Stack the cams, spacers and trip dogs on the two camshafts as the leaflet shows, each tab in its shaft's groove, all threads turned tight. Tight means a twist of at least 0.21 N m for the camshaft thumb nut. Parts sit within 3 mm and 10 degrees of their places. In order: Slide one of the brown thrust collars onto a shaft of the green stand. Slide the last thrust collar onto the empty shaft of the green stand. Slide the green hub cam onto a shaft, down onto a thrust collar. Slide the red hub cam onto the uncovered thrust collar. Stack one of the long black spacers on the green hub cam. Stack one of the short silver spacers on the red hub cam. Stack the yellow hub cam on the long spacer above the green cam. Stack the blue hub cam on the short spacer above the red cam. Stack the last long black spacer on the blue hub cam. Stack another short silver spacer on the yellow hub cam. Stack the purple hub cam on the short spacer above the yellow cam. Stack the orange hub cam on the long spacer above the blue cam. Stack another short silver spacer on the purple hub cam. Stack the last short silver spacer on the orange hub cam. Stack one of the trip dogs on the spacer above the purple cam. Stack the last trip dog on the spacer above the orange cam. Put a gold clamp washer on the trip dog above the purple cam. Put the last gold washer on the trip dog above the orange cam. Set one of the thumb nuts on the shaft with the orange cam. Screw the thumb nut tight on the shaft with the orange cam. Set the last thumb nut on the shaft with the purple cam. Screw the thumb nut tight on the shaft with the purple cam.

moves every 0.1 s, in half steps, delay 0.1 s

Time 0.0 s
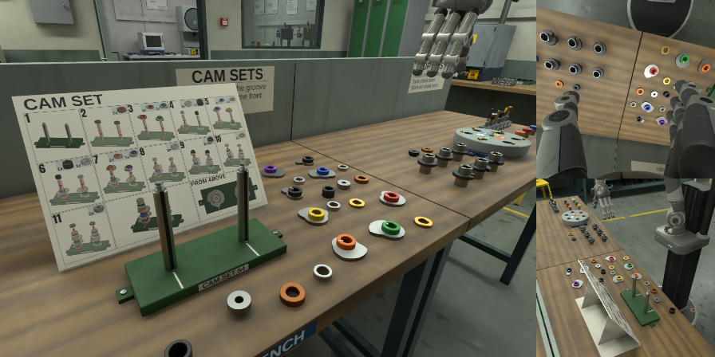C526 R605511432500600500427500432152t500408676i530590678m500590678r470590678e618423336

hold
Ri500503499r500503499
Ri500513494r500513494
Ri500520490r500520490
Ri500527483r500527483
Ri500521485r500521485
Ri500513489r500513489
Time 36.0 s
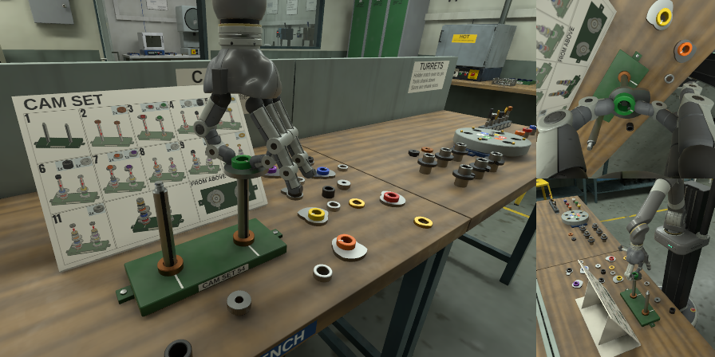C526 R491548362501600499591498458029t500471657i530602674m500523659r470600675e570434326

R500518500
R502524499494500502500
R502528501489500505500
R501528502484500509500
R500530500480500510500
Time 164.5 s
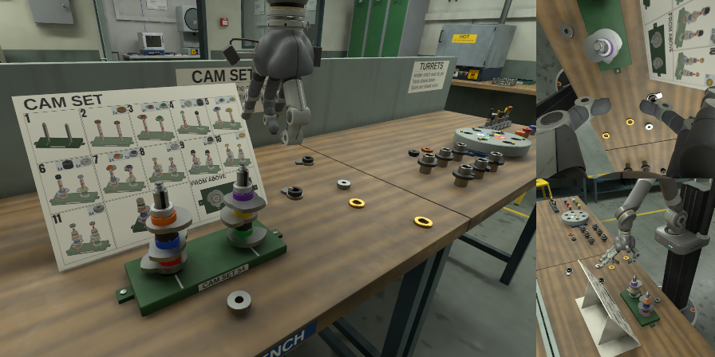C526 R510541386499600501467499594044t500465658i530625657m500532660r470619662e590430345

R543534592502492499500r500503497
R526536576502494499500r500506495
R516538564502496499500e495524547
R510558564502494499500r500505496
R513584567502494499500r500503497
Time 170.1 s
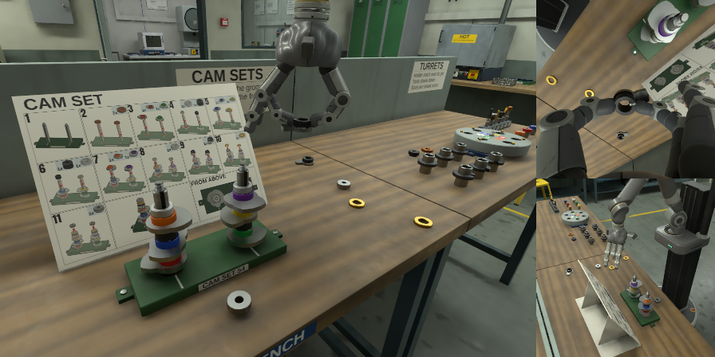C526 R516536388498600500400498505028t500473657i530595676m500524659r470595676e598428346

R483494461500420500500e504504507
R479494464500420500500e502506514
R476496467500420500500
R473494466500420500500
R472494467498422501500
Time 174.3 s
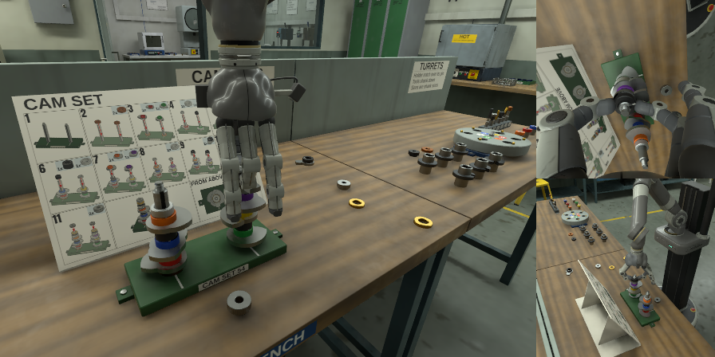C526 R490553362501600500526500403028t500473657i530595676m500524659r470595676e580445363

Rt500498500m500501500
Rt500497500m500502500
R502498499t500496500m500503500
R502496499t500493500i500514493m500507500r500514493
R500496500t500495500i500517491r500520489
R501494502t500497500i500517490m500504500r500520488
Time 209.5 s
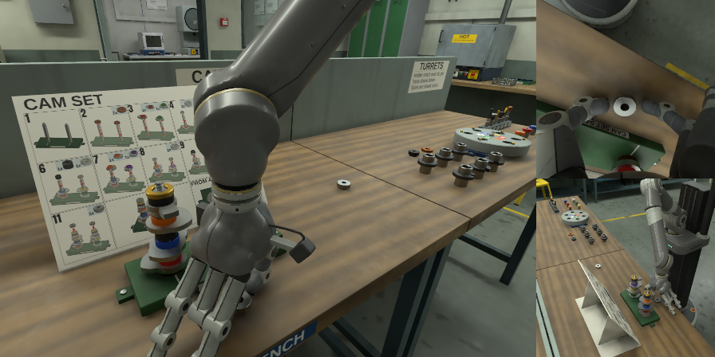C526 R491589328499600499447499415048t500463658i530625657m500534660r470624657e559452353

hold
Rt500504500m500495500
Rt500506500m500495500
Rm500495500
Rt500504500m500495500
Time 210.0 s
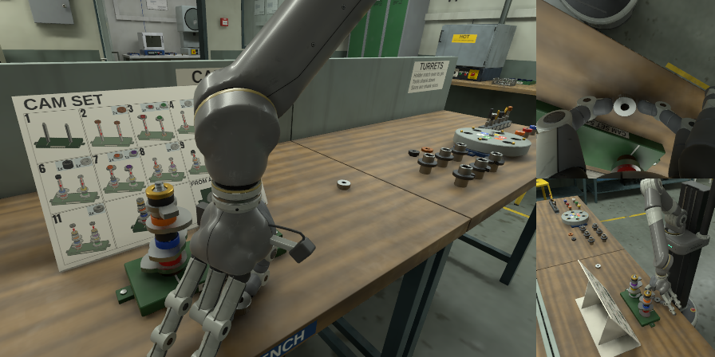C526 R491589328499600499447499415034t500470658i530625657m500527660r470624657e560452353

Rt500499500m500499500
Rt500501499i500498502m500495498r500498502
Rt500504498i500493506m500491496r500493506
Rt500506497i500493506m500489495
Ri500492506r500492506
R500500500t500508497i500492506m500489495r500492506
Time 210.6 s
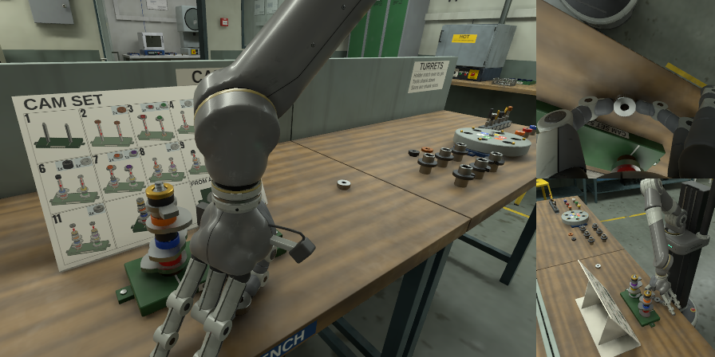C526 R491589328500600499447499415030t500471657i530619662m500524659r470618662e559453353

Ri500492506m500489496r500492506
Ri500492505r500492505
Ri500492505r500492505
R502492501i500492505r500492505
R502478501i500492505m500488495r500492505
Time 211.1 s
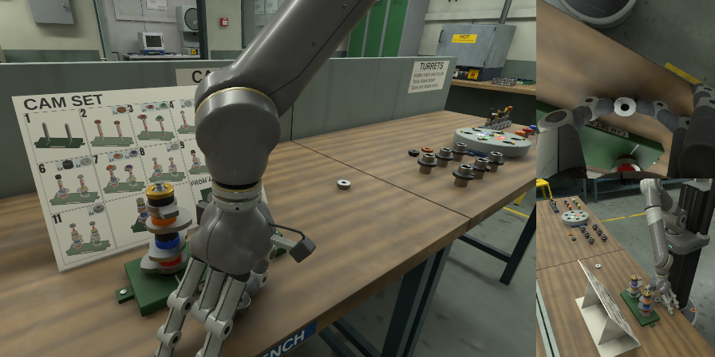C526 R491588328499600498448498415030t500471657i530610668m500524660r470610668e560452354

R500452500i500492505r500492505
R500420500i500492504r500493504
R498398501500498500500
R493388504i500495502r500496502
R481386512499498498500i500496502e538470489
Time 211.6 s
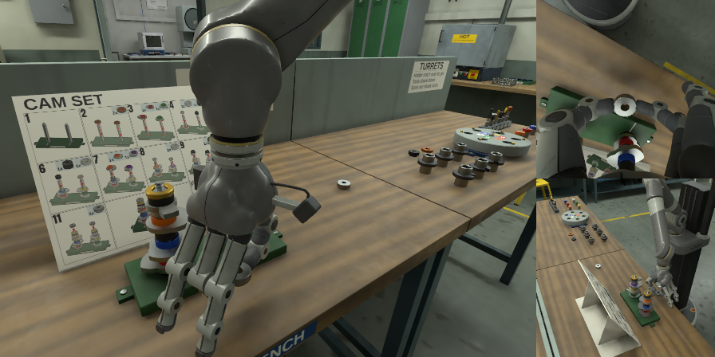C526 R490569328499600499448498414030t500471657i530598675m500524660r470600675e571442350

R464390519499496498500e521484494
R449406525e499498496
R442430529500498500500r500498500e482512501
R442454529500498500500
R446468528500498500500r500498501
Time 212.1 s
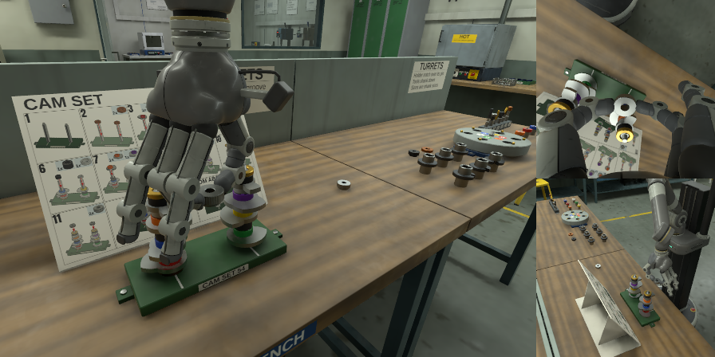C526 R478544335499600498451498413030t500471657i530595676m500524660r470596676e570442350

R444476531
R437482533502498499500
R442494529
R464512519
R484516511
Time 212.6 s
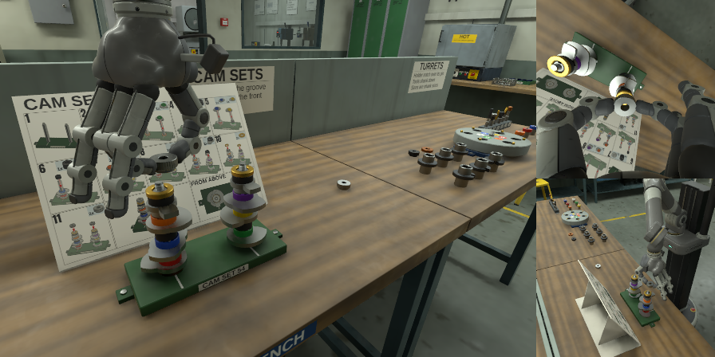C526 R463540342500600498452499412030t500471657i530595676m500524660r470595676e559451350

hold
hold
R502500499
hold
R502500499
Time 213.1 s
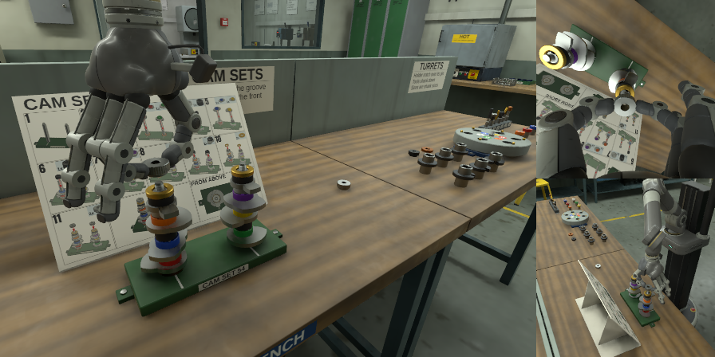C526 R462542343499600499452499412030t500471657i530595676m500524660r470595676e559451351

R503502497498500499500
R505506496
R502510499
R501510502
R500508500
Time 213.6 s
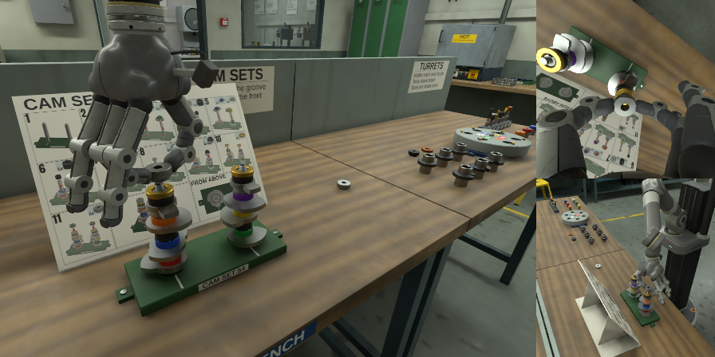C526 R463544343500600498452498412030t500471657i530595676m500524660r470595676e559452351

R500508500
R500506500
R500504500500518500500
R500502500500550500500
R500500500500570500500
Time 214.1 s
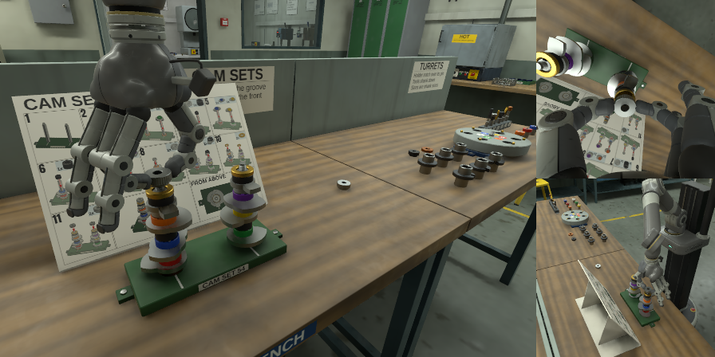C526 R462545343500600498437498422029t500472657i530595676m500524660r470595676e558452350

R500498500500576500500
R502498499500578500500e504490491
R500498500500578500500
R500498500500560500500
R501498498501528502500
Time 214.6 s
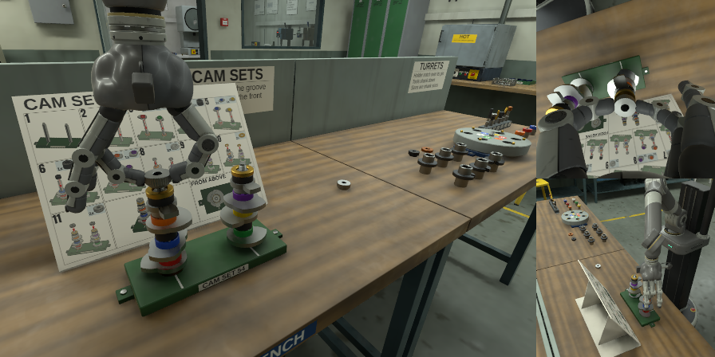C526 R462546343499600499402498481029t500472657i530595676m500524660r470595676e558450347

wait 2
Rt500505498m500491496
Rt500502500m500497499
Rt500499500m500501500
Rt500498500m500502500
R500498500t500496500m500503500
Rt500495500m500503499
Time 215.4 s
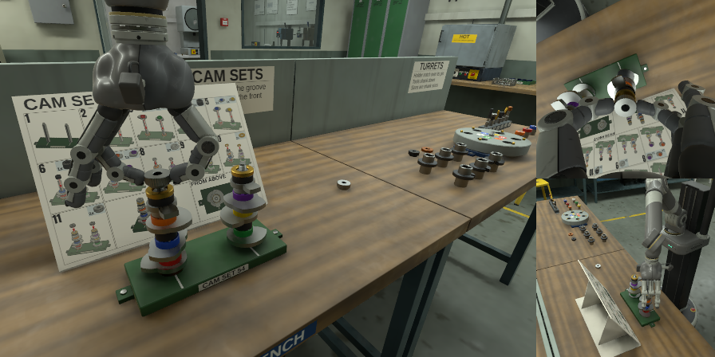C526 R462545343498600499401498483033t500470658i530595676m500526660r470595676e559449347

Rm500503500
Rt500499500i500513493m500503500r500513493
Ri500517491r500517491
Ri500520488r500518489
R502500501i500516489r500513491
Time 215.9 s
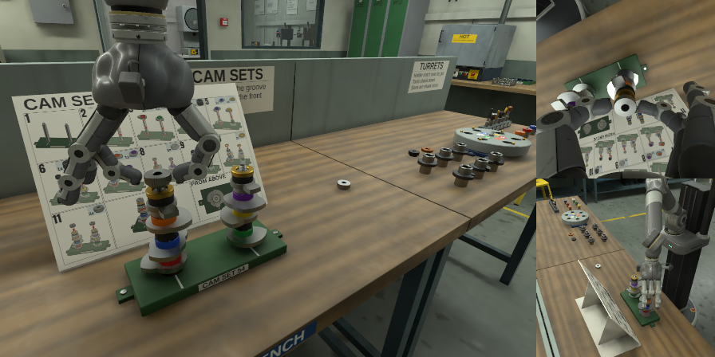C526 R462545343498600499401498483040t500467657i530609669m500530660r470609669e559449347

R518504505i500511491r500509493
R531506514i500507493r500509492
R521504542499498498500i500504496
R499506561499496498500i500503497m500494499
R467506524499494498500i500503497m500490498
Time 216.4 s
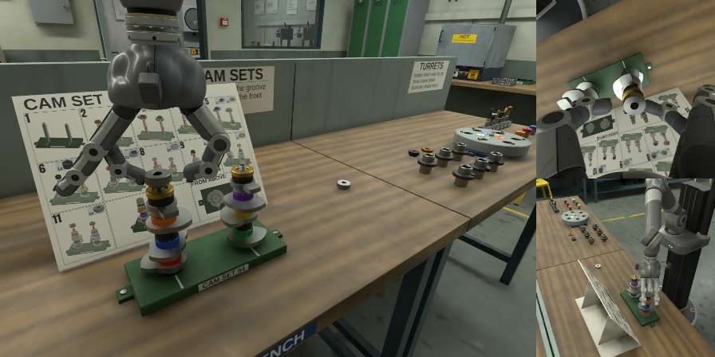C526 R465546348498600499402498482046t500467657i530619662m500536661r470623658e561449350

R444500464501494498500m500495499r500501499
R455500417502494499500i500507494m500499500
R488502410502494499500m500501500
R524502431500492500500t500508499i500508493
R545506489504492499500t500510498i500503497
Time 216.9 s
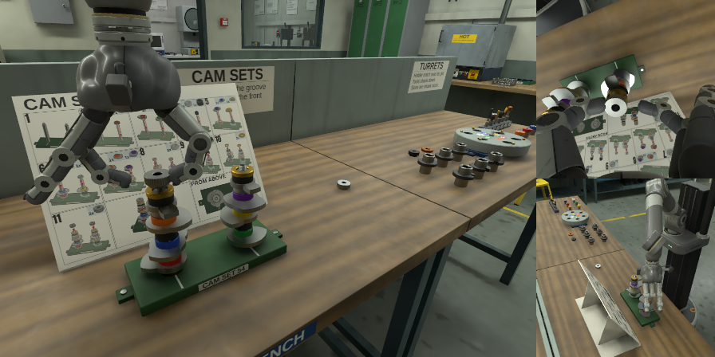C526 R459546337499600499403499476045t500462659i530623659m500530660r470624657e555451344

R551500560502494499500t500504499e544478531
R535496598498496501500t500501500
R491502578498496499500r500501500
R462506540499496498500m500487497
R450500473502494499500m500492498
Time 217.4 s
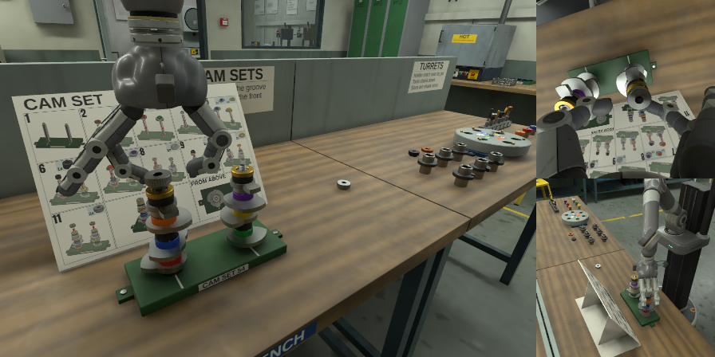C526 R464547351500600499405500470042t500468657i530624657m500533661r470625656e558452350

R456500421502494499500m500498499
R490500409502494499500m500501500
R523500422499494502500
R539504478501494502500t500510498
R550502550500494500500t500506499
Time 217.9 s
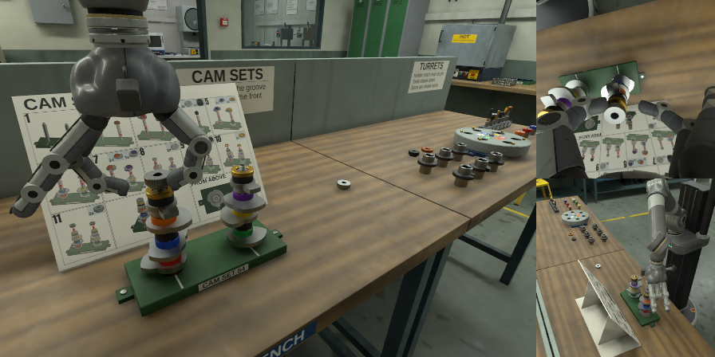C526 R461547335500600500407500464042t500465658i530625657m500530660r470625657e557449345

R529498592498494501500t500502500
R493500590498494501500
R464506548501496498500t500499500m500489498
R451502489499496498500m500490498
R462498428500494500500m500497499e466520477
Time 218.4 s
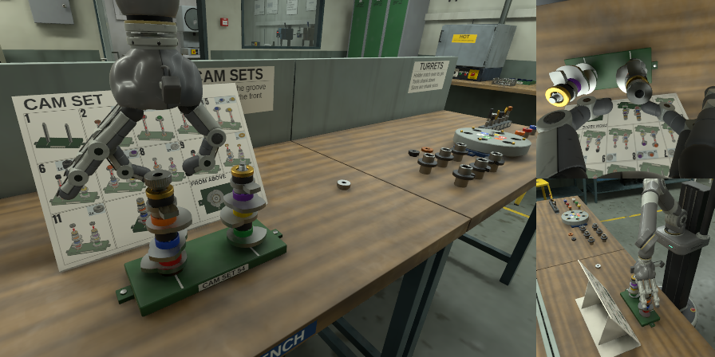C526 R461547351500600500409500459040t500468658i530625657m500531660r470625657e555454349

R487500400502492501500e487496470
R526500424501494502500m500501500
R542502465501494502500t500510498
R542502538499494498500
R529498592498494499500t500503500
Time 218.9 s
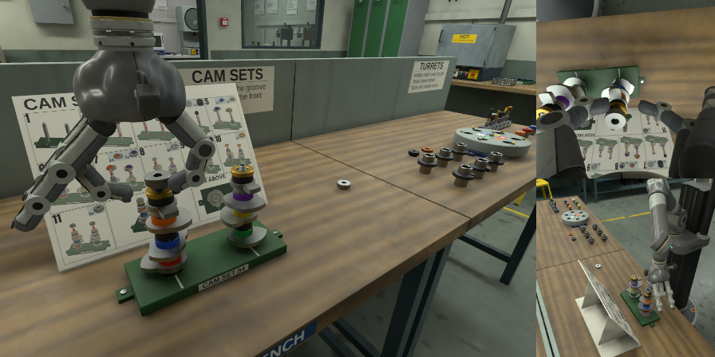C526 R464547336500600501412500453040t500466658i530625657m500530660r470625657e560449347

R493500590498494501500t500501500
R463504561502496499500t500499500
R456504498499496498500t500499500m500489498
R462500434500494500500m500496499
R494500406502494501500m500499500
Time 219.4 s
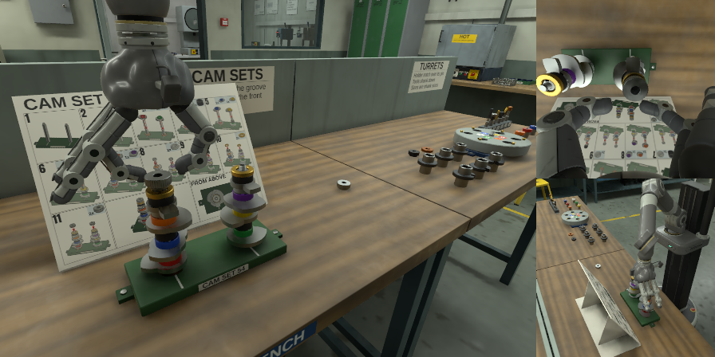C526 R459547348500600499415500448040t500467658i530625657m500530660r470625657e554455348

R528500417500494500500m500501500
R543502456498494501500t500508498
R543504525500494500500t500508498e540476522
R523500585500494500500t500503499e526498538
R492498602500494500500t500501500
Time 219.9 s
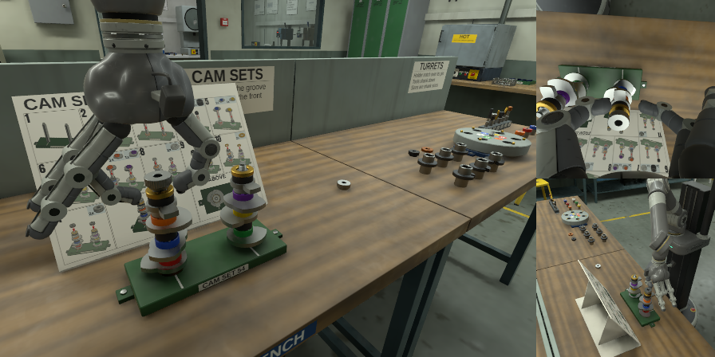C526 R466547341500600500418500442040t500467657i530625657m500530660r470625657e560449349

R460502562500496500500m500495499
R452504508499496498500m500488497
R469500444500494500500
R493500404502494501500m500499500
R528498419502494501500
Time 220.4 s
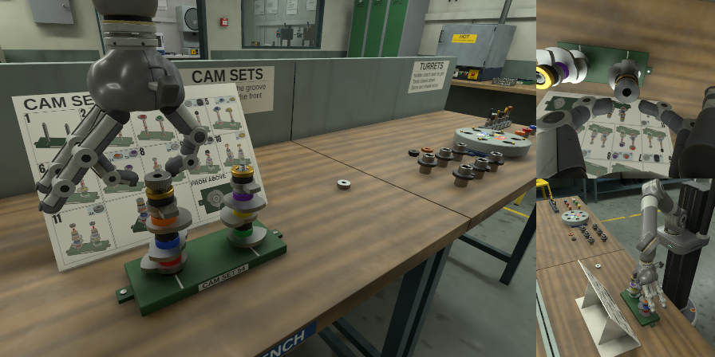C526 R458547344500600500422500438042t500465658i530625657m500530660r470625657e554454348

R548500444498494501500
R539502514500494500500t500509498
R523502579500494500500t500504499
R491500596498494499500t500501500
R459500572499494498500
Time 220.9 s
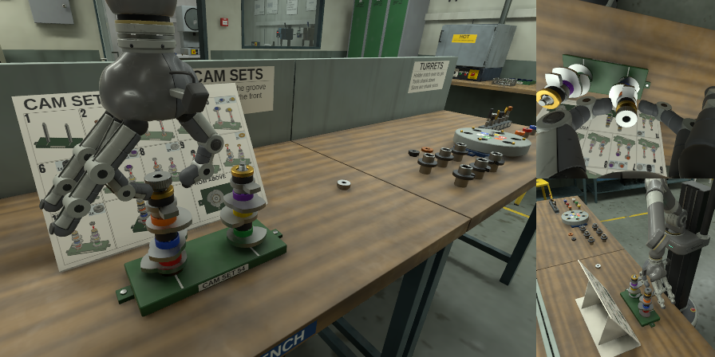C526 R466547344499600500426499433047t500468658i530625657m500538662r470625657e560450350

R451506518501496498500t500499500m500489497e462542505
R464502456500496500500m500493498
R498498413501494502500m500498499
R531498406501492502500
R550500444498494501500m500501500
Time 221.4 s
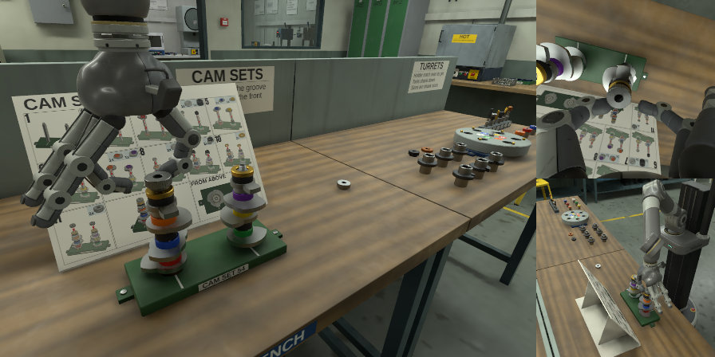C526 R459547341500600500430500429046t500460659i530625657m500530660r470625657e556452348

R546502499500494500500t500509498
R519502565500494500500t500505499
R487500600500494500500t500502500
R459502572499494498500
R446506530499496498500m500490498
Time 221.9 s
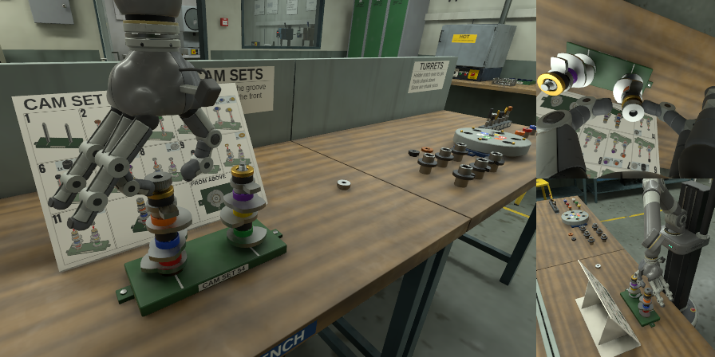C526 R463547348499600500435500424049t500468658i530625657m500541662r470625657e558453352

R467504466500496500500m500490498
R496498416502494501500m500497500
R532496409502492501500e520468482
R556500436498494501500t500503499m500501500
R546502493498494501500t500509498m500501500
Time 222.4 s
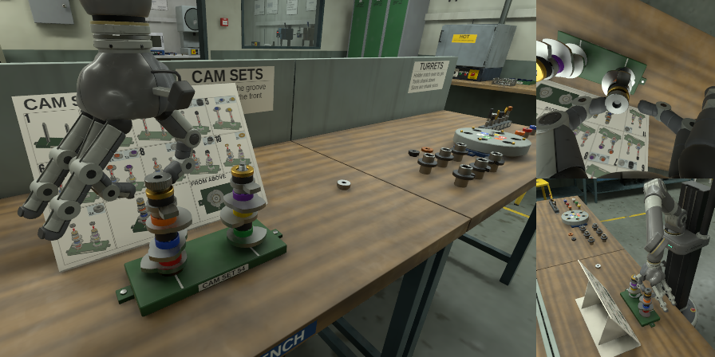C526 R463548338500600500439500421045t500461660i530625657m500529660r470625657e558451349

R523502556500494500500t500506498
R486502587498494499500t500502499
R455500582499494498500
R444502535502496499500t500499500
R458504479500496500500m500490497
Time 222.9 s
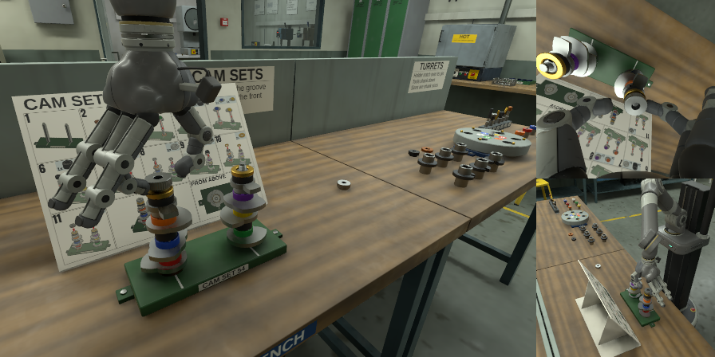C526 R460548350500600500444500417044t500468657i530625657m500536661r470625657e555456352

R498498428501494502500m500496499
R534498409502494501500m500499500
R558498441500494500500
R558502477498494501500t500508499e543468511
R517502539500494500500t500507499m500501500
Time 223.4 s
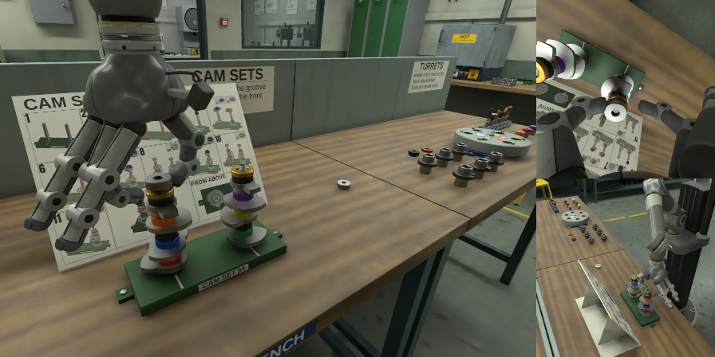C526 R466548336500600500449500414043t500464658i530625657m500530660r470625657e561449350

R484500573499494498500t500502499
R471502544
R476502495t500499500
R489500484m500495499
Rm500498500
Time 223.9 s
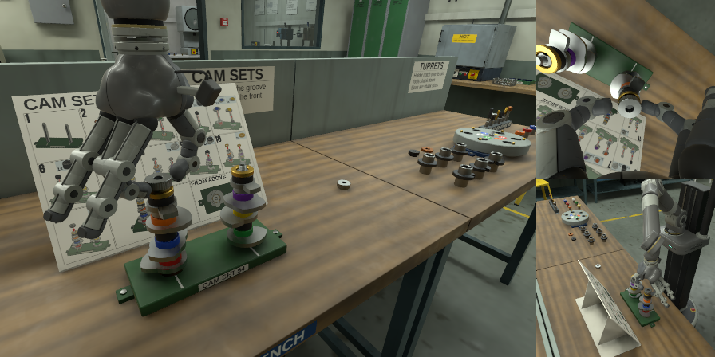C526 R462548343500600500452500412041t500467657i530625657m500532660r470625657e557453351

hold
hold
R499498498
R501498502
R509498516
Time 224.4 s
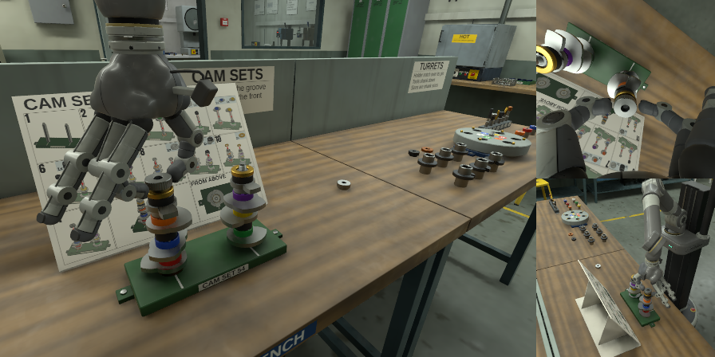C526 R462548343500600500452500412040t500467658i530625657m500530660r470625657e557453351

R513500532
R487500541
R458502541
R459504502m500491497
R484502444
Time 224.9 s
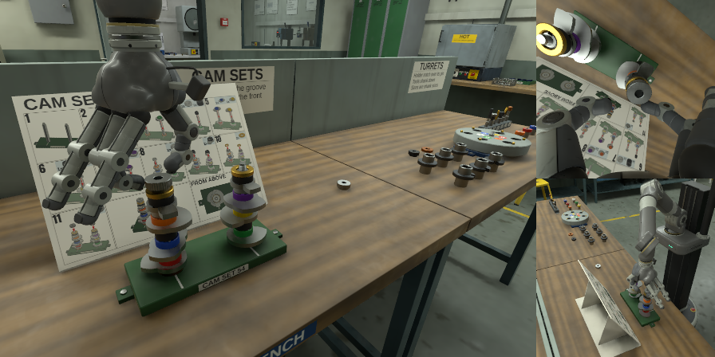C526 R457548350501600500452500412041t500467658i530625657m500531660r470625657e553458352

R521498415m500499500
R548498421e535458490
R561502453t500505499
R550500492t500510498
R515500550
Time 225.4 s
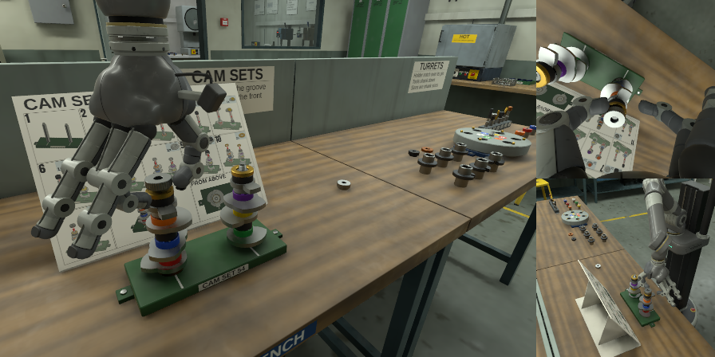C526 R467548337500600501452500412041t500466658i530625657m500530660r470625657e561449350

R482500589t500502499
R454502578
R437502548t500499500
R451504504m500488497
R482502447
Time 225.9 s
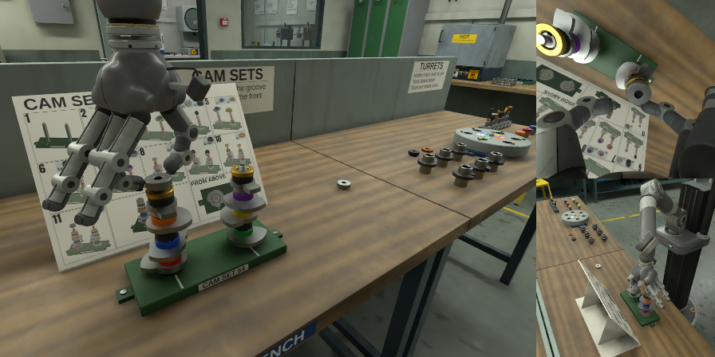C526 R457548350501600500452500412041t500467658i530625657m500531660r470625657e553458352

R521496415m500499499
R549496419m500501500e534458488
R561500453t500504499
R550500487t500510498
R511500545500500500500
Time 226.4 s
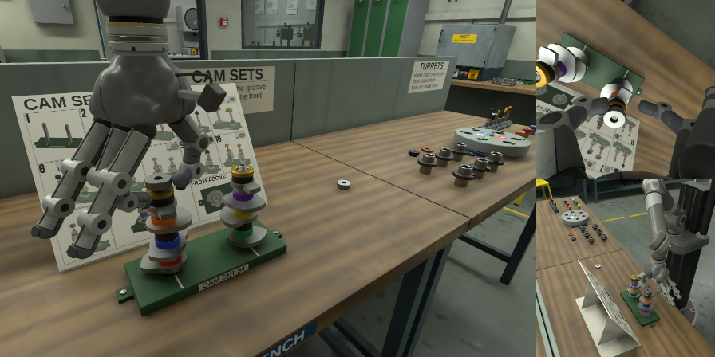C526 R467548337500600501452500412041t500466658i530625657m500530660r470625657e561449350

R480502575t500502500
R471502542
R477500492
R489500482m500495499
R496500495m500498500
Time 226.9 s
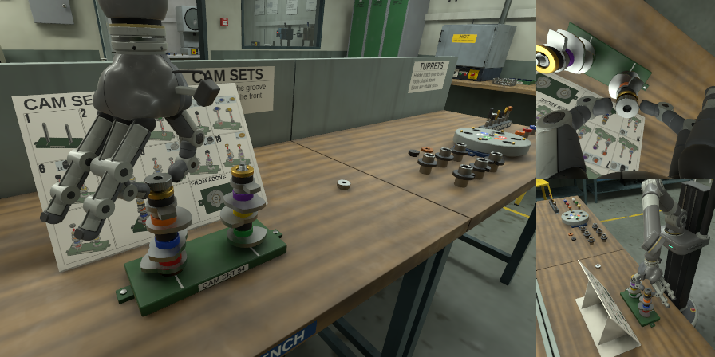C526 R462548343500600500452500412040t500468658i530625657m500531660r470625657e557453351

R501500502
hold
hold
hold
Rt500505500m500495500
hold
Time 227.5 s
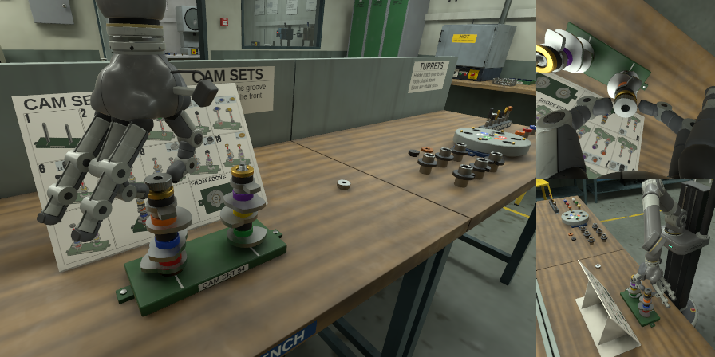C526 R462548343500600500452500412039t500468658i530625657m500530660r470625657e557453351

Rm500495500
Rt500503500m500495500
Rt500501498i500499501m500496498r500499501
Rt500506496i500494505m500488494r500496504
Rt500511494i500493506m500480489r500492506
Rt500512494i500492506m500479489r500492507
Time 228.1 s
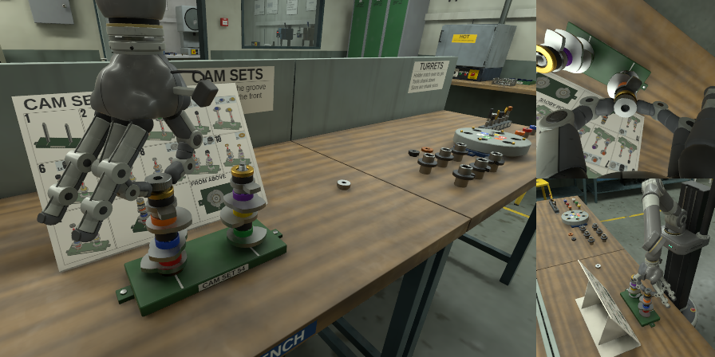C526 R462548343500600500452500412029t500472657i530621660m500524659r470622659e557453351

Rt500514494i500492506m500478489r500492506
Ri500492506r500492506
R500496500500516500500i500492505r500492506
R500498500500542500500i500492505
R500498500500560500500i500492505r500501500
